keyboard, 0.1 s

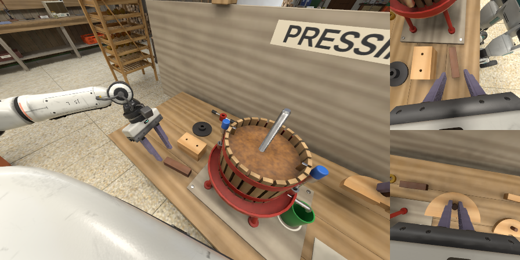R 535 374 121, 16 97 20, 77 1 -63, 17. L -124 440 290, 35 92 -19, -47 0 -88, 54. Base. Camera 529, 0 73 68, 100 0 0

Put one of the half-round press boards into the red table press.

R> a13 r19 w7 x17
